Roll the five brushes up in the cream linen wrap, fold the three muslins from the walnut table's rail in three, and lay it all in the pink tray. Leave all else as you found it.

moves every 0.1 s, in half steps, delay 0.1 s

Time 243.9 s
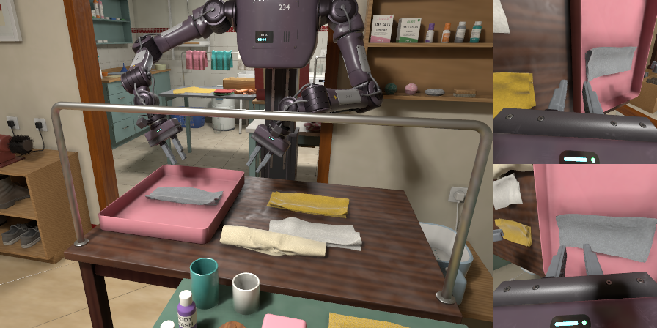C521 R446597507546586478413548508027e405513592 L505598494449586502420452534025e602549534

R571488488496468516500 L558492488492532488500e532460450
R569490488497468514503 L557492490490532488504e530460456
R569490488495468513500 L556492489489532489500e530456460
R568492489495468513504 L556494489489532489500e531456465
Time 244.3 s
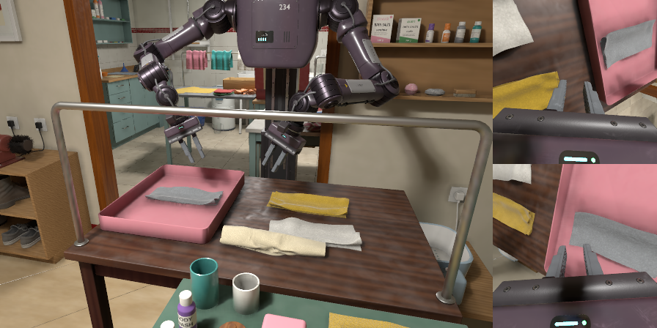C521 R462595504540591486409538484027e409519582 L518596490458591507427462557029e609540524

R568496489495468513500e525510433 L556498489488532491500e528458470
R568502489495468513505e522498429 L555504491490532492503e528460476
R567510491493468512500e529504436 L553510495489534494500e528464483
R569516494492466510500 L553514496489534496500e528466487
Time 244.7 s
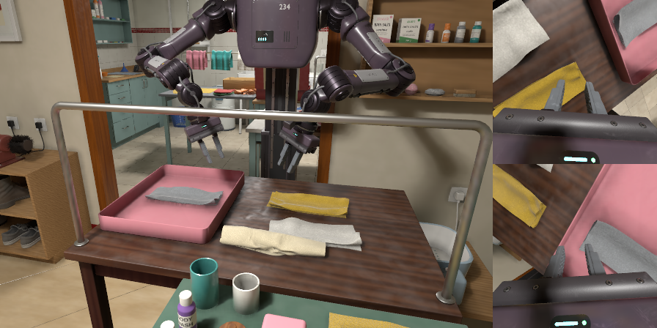C521 R477594501533594492413528460032e414522568 L530596488466594509442472576032e617531518

R568520496493466508500 L550516498489534496500e528466489
R566522495493466508503 L550518498489534496503e522468491
R567522493493466508500 L550520498491534496500e520476499
R567522493493468508500 L548520497491532496500
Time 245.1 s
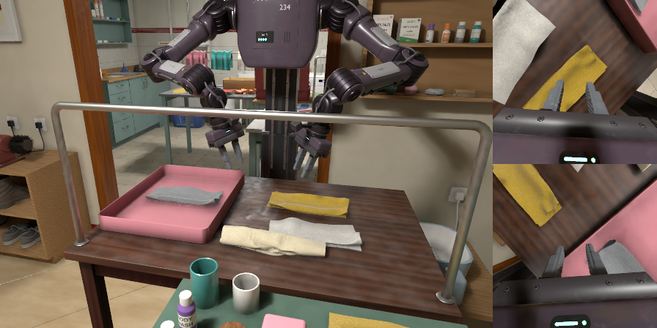C521 R492599499528596495425519437035e422526557 L541600487472596509464481591035e624523516

R567522493493468508500 L548520497489532496500
R566522495493466508503 L550520498489534496503
R566522495491466507500 L550520498491534496500
R564522494491466507500 L548518497491534496500
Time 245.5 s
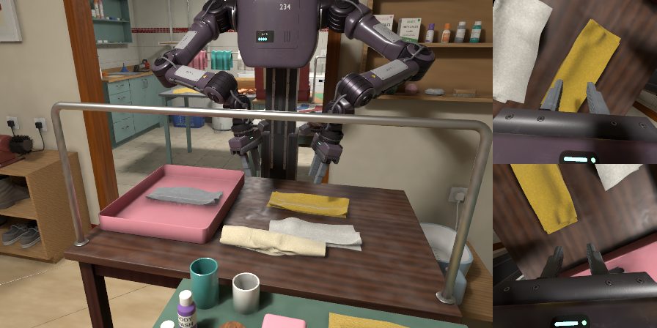C521 R507604497523597497443511419038e434528547 L552605485477597508488489599038e629520518

R564522494493468508500 L546520496489534496500
R562526494493470506500 L544524497489532496500
R551536496493472506500 L537534497493526497500
R539546498494478504503 L529544498494520500503
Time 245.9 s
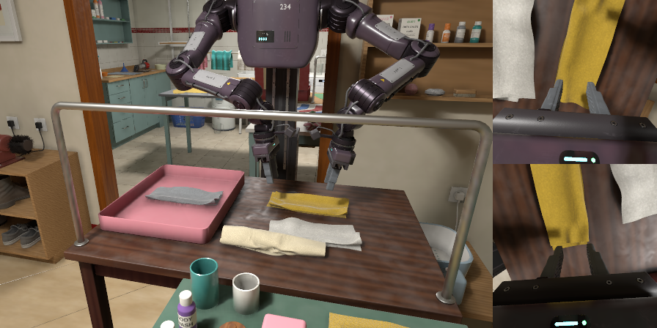C521 R522610495519598496465503406038e448530539 L563610484482598506514497599038e633517520

R524552498497488503500 L516550502494514500500
R508552501497494501500 L507552503496506499500
R501542503 L499542502
R499532504 L499530502
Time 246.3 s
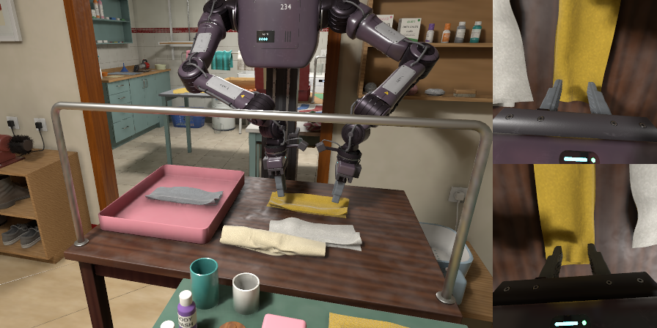C521 R528621494516599496476500403041e456532538 L568621484483598504524500597041e632519522

R499516502 L499514502
L499502502
hold
L499498502
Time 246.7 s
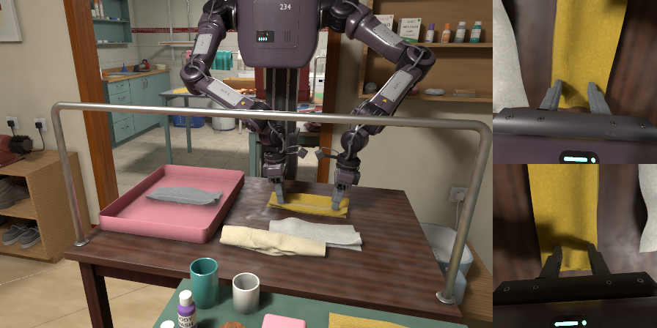C521 R528626494517599496476500403041e458533538 L567626484483598504524500597041e631521522

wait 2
R495498502 L497498503
L495498502
R497498503
hold
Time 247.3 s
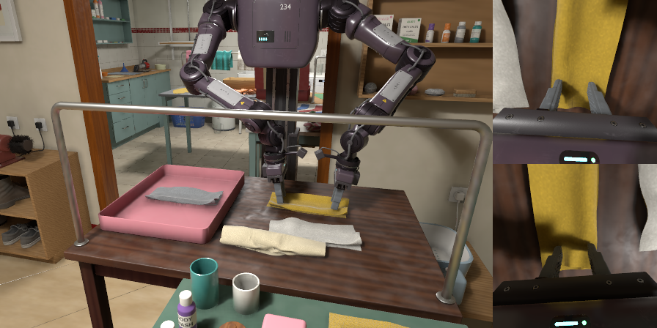C521 R527626494517599495476500403041e457533538 L567626484483598504524500597041e630521522

hold
hold
R500508504 L497506503
R502516507 L497516503
R502514505 L497514503
